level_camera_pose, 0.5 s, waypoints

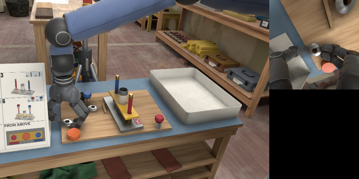R -208 565 685, 1 100 0, 98 -1 -18, 41, tips 0 -33 159, 15 31 160, -15 31 160. Camera 582, 5 50 87, 100 -9 0
R448641421501600500598499482041t500500500i500500500m500500500

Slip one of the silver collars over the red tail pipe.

R448641421501600500599499483020t500505499i500495499m500495500
